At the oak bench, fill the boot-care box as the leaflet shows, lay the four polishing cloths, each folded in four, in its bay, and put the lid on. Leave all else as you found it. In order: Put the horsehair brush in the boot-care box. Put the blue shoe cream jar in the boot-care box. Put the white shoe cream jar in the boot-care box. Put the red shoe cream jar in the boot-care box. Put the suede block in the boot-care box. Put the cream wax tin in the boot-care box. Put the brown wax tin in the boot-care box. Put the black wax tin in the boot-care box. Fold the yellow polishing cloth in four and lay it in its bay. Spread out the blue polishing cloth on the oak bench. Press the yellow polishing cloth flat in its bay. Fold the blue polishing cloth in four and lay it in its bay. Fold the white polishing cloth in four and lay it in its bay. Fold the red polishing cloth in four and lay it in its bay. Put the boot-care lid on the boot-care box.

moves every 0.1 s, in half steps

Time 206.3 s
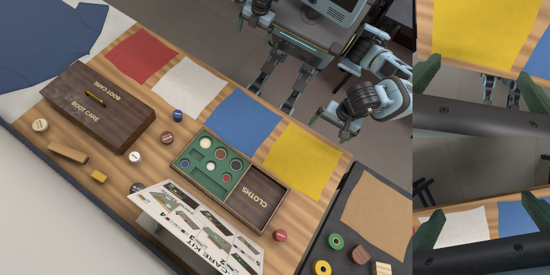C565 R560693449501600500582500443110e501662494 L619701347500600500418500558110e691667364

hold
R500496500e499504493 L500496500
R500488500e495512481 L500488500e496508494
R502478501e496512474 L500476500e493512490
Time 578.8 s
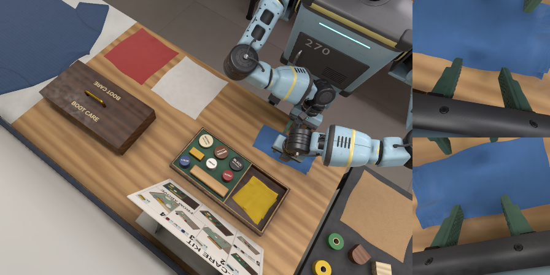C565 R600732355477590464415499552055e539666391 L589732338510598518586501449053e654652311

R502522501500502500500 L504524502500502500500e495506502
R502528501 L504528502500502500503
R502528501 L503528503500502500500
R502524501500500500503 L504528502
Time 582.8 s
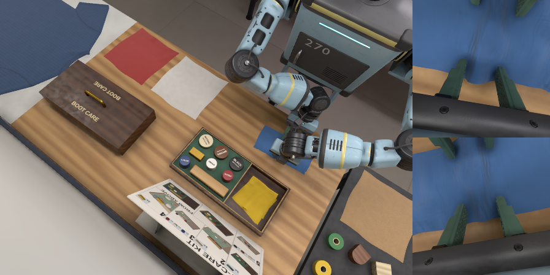C565 R600741355476590464415499553042e541672392 L590742339511598518585500448042e653657312

R498508499 L502508501
hold
R498506499500500500495 L502508501500500500495
hold
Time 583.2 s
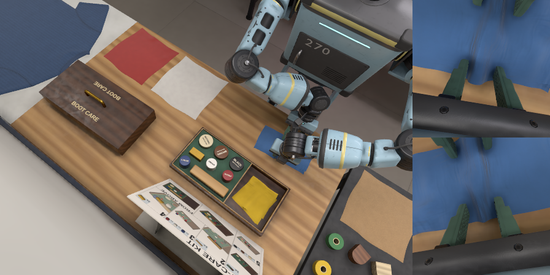C565 R600741355476590464415499553037e541672392 L590742339510598518585500448037e653657312

hold
L503506499
R498508499503500499494 L503506499501500498495
L502508501
hold
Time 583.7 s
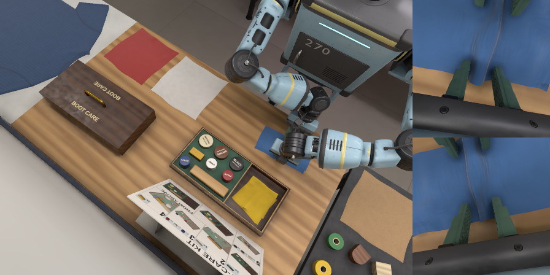C565 R600741354476590464415499553032e541672392 L590742339511598518585500448032e653657312

R498506499500500500500
R498506499500500500495 L502508501500500500495
hold
L503506499
hold
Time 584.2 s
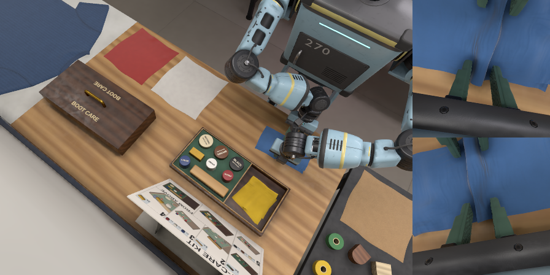C565 R600741354476590464415499553027e541672392 L590742339510598517585500448027e653657312

R497508501500500500495 L502508501501500498495
hold
hold
hold
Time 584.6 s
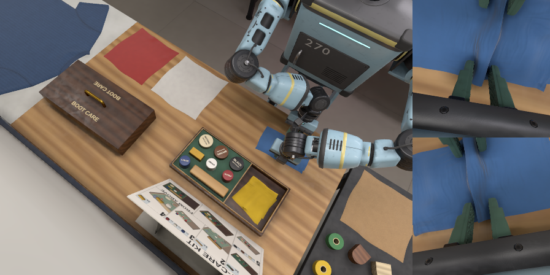C565 R600741354476590463415499553022e541672392 L590742339511598518585500447023e653657312

R500506500503500499495 L503508499501500498494
hold
R498508499
R500508500500500500500
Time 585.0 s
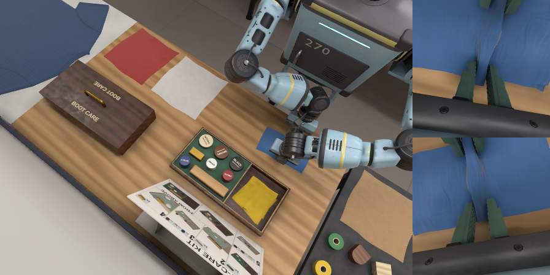C565 R600741355476590464415499553018e541672392 L590742339511598518585500447017e653657312

R500506500500500500494 L502508501500500500495
hold
hold
R498508499
R498508499500500500496 L502506501500500500495
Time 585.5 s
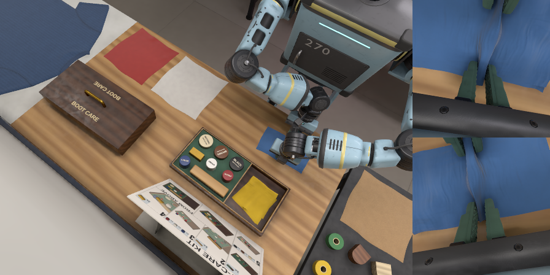C565 R600741355476590464415499553013e541672392 L590742339511598517585500447014e653657312

hold
R499506502 L500508500
hold
R498508499503500499495 L500508500503500499494
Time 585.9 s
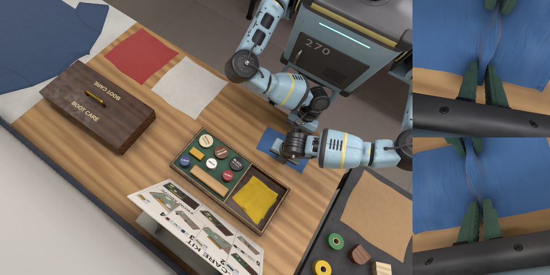C565 R600741354476590463415499553003e541672392 L590742339511598517585500447011e653657312

hold
hold
L500508500500500500500
hold
R497506501
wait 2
L500506500500500500505
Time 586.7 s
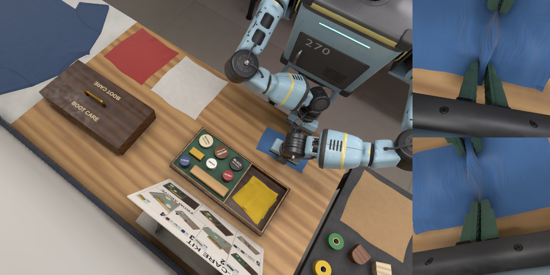C565 R600741354477590464415499553003e541672392 L590742339511598518585500448011e653657312

L503504499500500500510
L503502499500500500506
L503500499
L503500497500500500506
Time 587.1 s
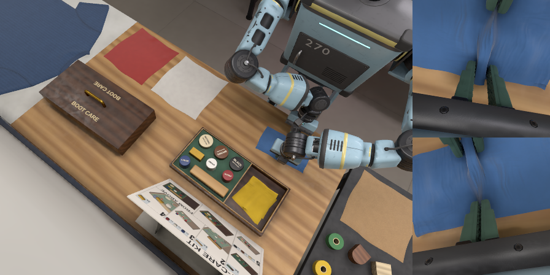C565 R600741354477590464415499553003e541672392 L591742339511598518585500447020e653657312

L506500496500500500509
hold
L503500497
hold
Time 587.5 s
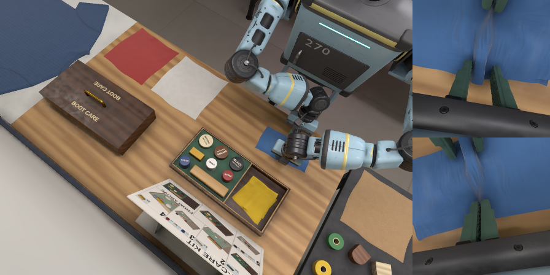C565 R600741354477590464415499553003e541672392 L592742338511598518585500448027e654657312

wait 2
L499502502
L499506502
L500508500
L502508501
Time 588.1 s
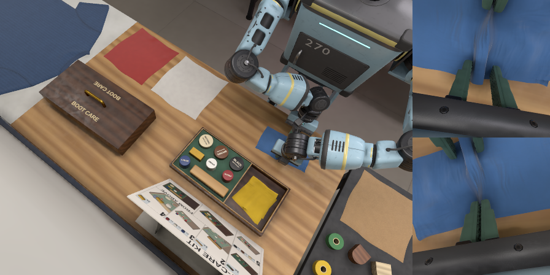C565 R600741354477590464415499553003e541672392 L591742338511598518585500447027e654657312

hold
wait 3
L502508501501500498495
L500506500
hold
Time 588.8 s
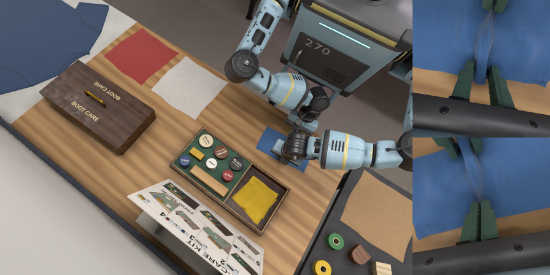C565 R600741354477590464415499553003e541672392 L591742338511598518585500447022e654657312

hold
L502506501500500500495
hold
hold
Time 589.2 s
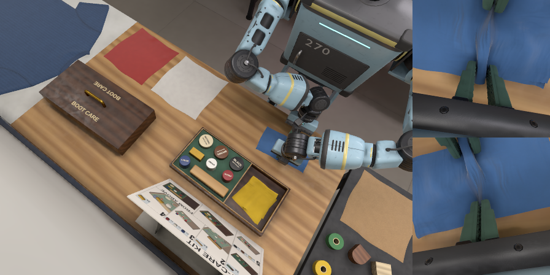C565 R600741354477590464415499553003e541672392 L591742338511598518585500447018e654657312

hold
L503508499500500500496
hold
hold
L502506501501500498500
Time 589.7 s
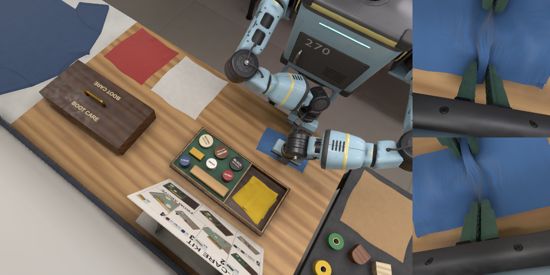C565 R600741354477590464415499553003e541672392 L591742338510598518585501447014e655657312

L502506501501500498496
hold
hold
L500508500
L500508500500500500494
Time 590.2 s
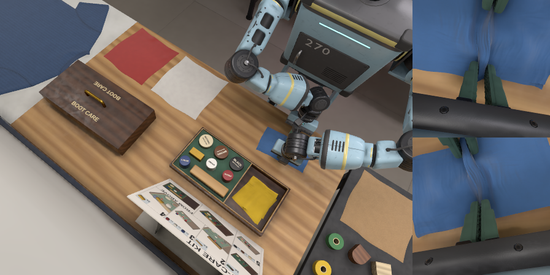C565 R600741354477590464415499553003e541672392 L591742338511598518585500447011e654657312

L500508500500500500494
L503506499
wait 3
L503508499
hold
hold
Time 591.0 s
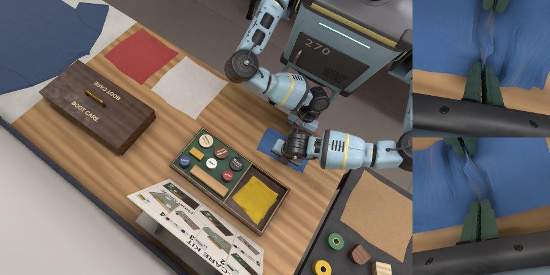C565 R600741354477590464415499553003e541672392 L591742338510598518585501447004e655657312

hold
L503506499
hold
hold
L503508499
hold
hold
hold
L503506499
hold
hold
L503508499
hold
hold
hold
L503506499
hold
L503508499
hold
hold
L503506499
hold
L503508499
hold
hold
hold
L503506499
hold
L503508499
hold
hold
hold
L503506499
hold
L503508499
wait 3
L503506499
hold
L503508499
hold
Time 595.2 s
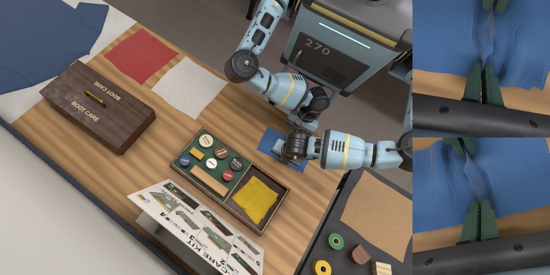C565 R600741354477590464415499553003e541672392 L591742338510598518585501447004e655658312

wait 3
R497502501 L503502499
R497494501 L503494499
R498486499 L501486498
R500480500 L498480499
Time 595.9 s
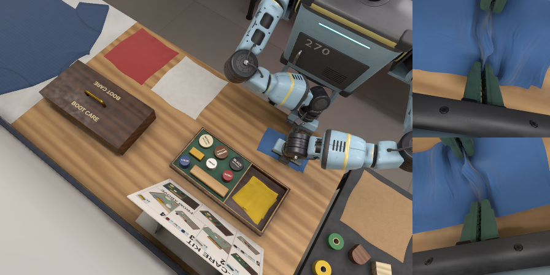C565 R600740354477590464415499553003e540671392 L592741338511598518585500447004e655657311

R499478502 L500478500
R499478502 L500478500
R500478500 L500478500
R501480498 L500480500
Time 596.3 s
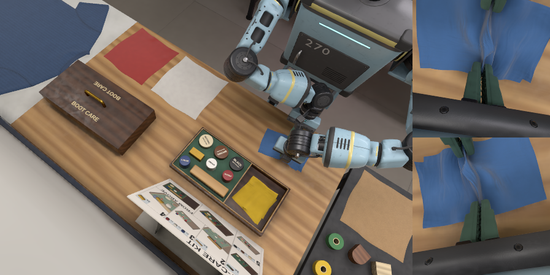C565 R600735355477590464415499553003e540669391 L591736338511598518585500447004e656654311

R500480500 L500480500
R500480500 L500480500
R500482500 L500482500
R500488500 L500488500
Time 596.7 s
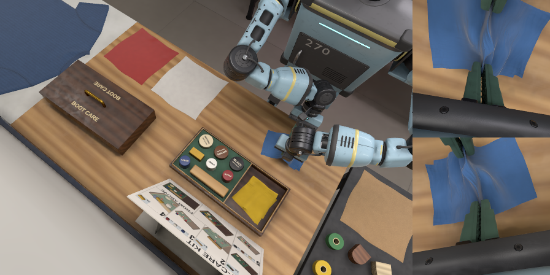C565 R600731355477590464415499553003e539667391 L592731338511598518585500447004e657652310

hold
hold
L500500500
hold
R500496500 L500496500
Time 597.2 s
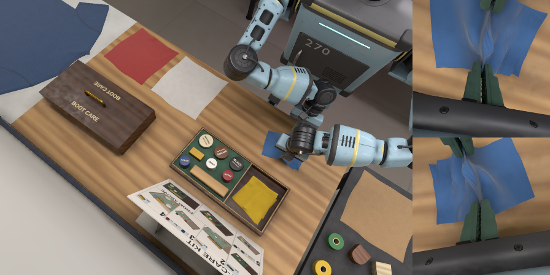C565 R600730354477590464415499553003e539666391 L592730338511598518585500447004e657652310

R498482499500496500500 L500482500500496500500e503484499
R496464498499492502500 L499464497500490500500e508474497
R495448498500486500500 L501448494500486500500e513468495
R491438496500484500500 L501438492501484498500e518466495
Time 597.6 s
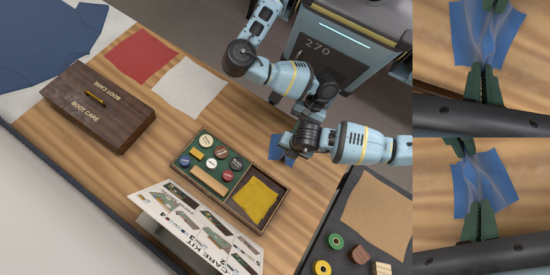C565 R599723354479590463412499548003e537662391 L592723337509598518588500453004e658647310

R486432492500484500500 L500432485500484500500e517464496
R482438486500482500500 L497436481500482500500e517466496
R479454478499474502500 L495454476499474502500e517476496
R476470470498468505500 L493472471498468504500e517486496
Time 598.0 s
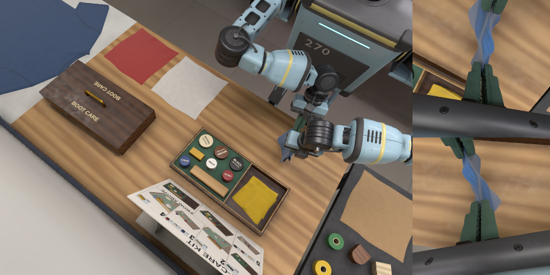C565 R596710351484590460406499533003e530652394 L591710333506598519595501467004e662640309

R470480463496466505500 L491480466498466504500
R467488460497464503500 L490488463498464504500
R466490457496464505500 L489490460496464505500
R466490457498464505500 L488490458496466505500
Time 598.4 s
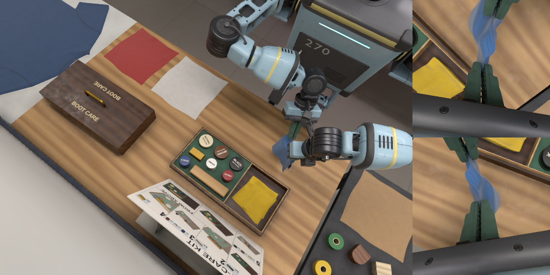C565 R589706343493589454400496507003e523648400 L589707325498598518600503494004e666638308

R466490457498466505500 L490490458496466505500
R466490457496466505500e477484523 L490490458496464505500e509490500
R466492459496464505500 L488490458498464505500e506488501
R466492459498464505500 L485492459498466505500
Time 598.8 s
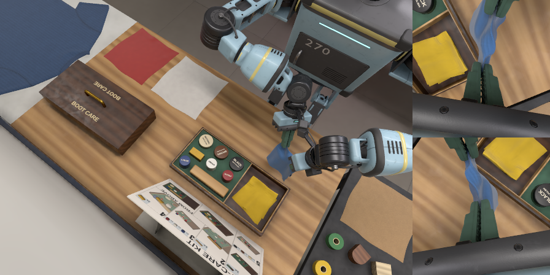C565 R580703332504588452403492478003e519645405 L586704315489598513597508524004e668637308

R465492456498466505500 L481494459496468505500
R461496455497468507500 L479496458495468507500
R456498450495470511500 L475496458495470511500
R453498449494472513500 L471498457494474513500
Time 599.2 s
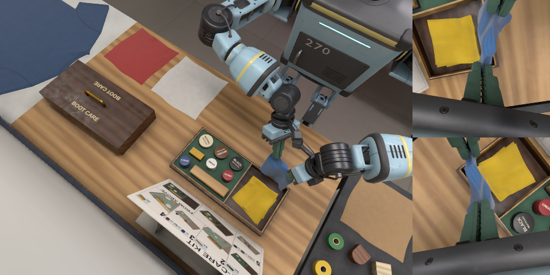C565 R573702323509587451410486458003e517644407 L581703307482598508589513543004e668637308

R453500449494474513500 L468500458493474510500
R453500449493474510500 L466500459493474510500e483496504
R452500446493472510500 L466498459493474512500
R451500448494472513500 L466498457493474512500
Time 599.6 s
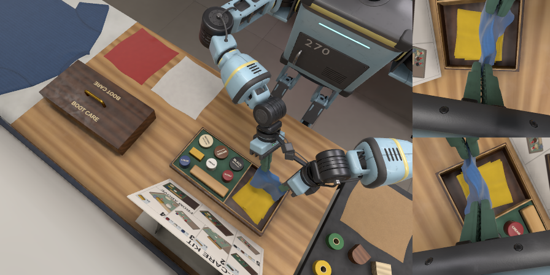C565 R560702310513586450424476440003e518646406 L573703297472596497576524561004e664637308

R455498448494474513500 L466498457495474511500
R455502448494476513500 L469502456495474511500
R452504444493482510500 L464502452493482510500
R455502443492488509500 L460502447492490509500e465508511
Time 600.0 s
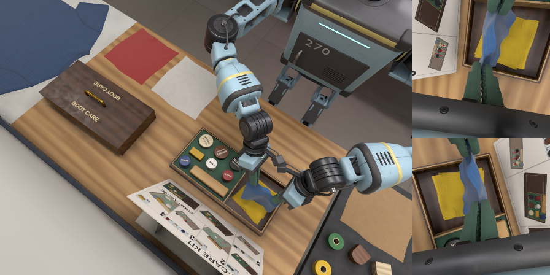C565 R550702298514584448436468430003e521649402 L565703286465593489563532571004e659639310

R455502443492494509500 L459502445490494509500
R455502443492496509500 L459502443490496507500
R456502441492498509500 L459504443492498508500
R456504441492498508500 L459504445492498508500
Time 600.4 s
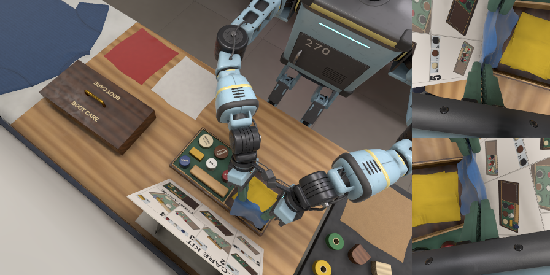C565 R540703286510582444441460430003e529652395 L555704274460590482559540570004e649644313

R464502452493498506500 L467502455493498506500
R475502467493500506500 L476502470494498504500
R487500485 L487500485
R495500496499500502500 L495500496
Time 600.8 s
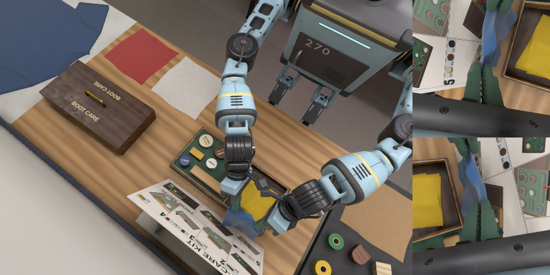C565 R536703280508580441442456432003e538654390 L551704268459589479557543569004e641648318

L501498498499500502500
hold
hold
hold
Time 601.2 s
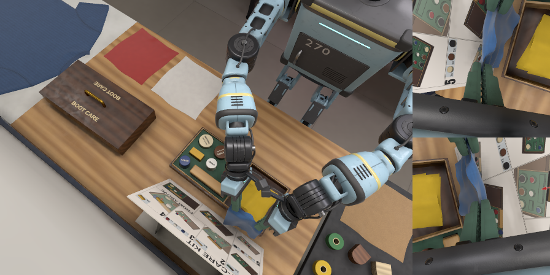C565 R536703280508580441442456431003e538654389 L551704268458588479557544569004e641648318

hold
hold
hold
hold
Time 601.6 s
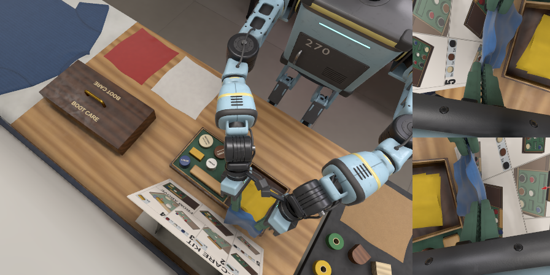C565 R536703280508580441442456431003e538654389 L551704268458588479557544569004e641648318

hold
hold
R497508497 L497508497
R493516490499500502500 L495516491497500501500
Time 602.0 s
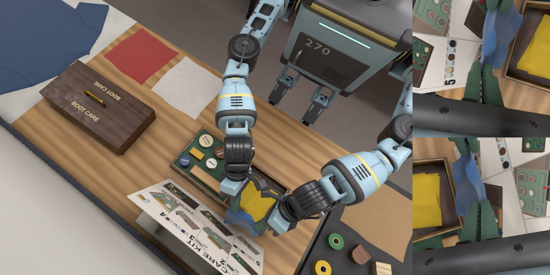C565 R535704279508580441442456431003e539654389 L551705268458588478557544569004e641648318

R494526489 L491526490
R495528491497500501500 L493530490497500501500
R497534497497500503500 L497534497
R501530503497500503500 L501530503497500503500
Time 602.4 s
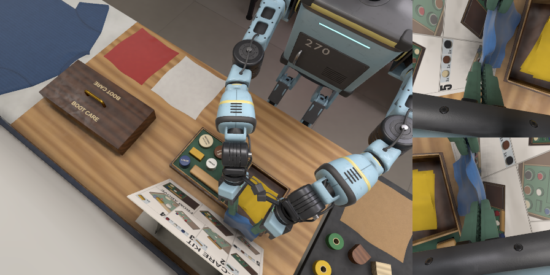C565 R534710278507579440443453432003e543658387 L549712266457587477557546568004e638653320

R509524510497500501500 L508524512497500503500
R515516520497500501500 L516516518e538488477
R519510526 L518508523497500501500e541478476
R519504530497498501500 L518504528
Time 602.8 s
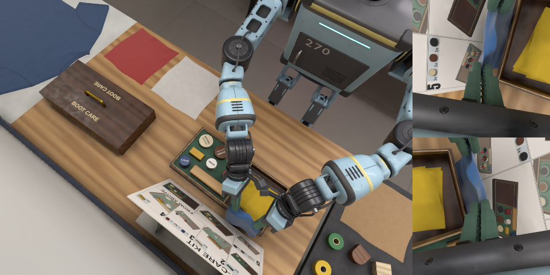C565 R537714281506578438443452433003e535659392 L552714270456586475556548567004e645651315

R522504529 L520506529
R522504529 L521504527499500502500
R522508529 L521506527
R521508527 L518508528
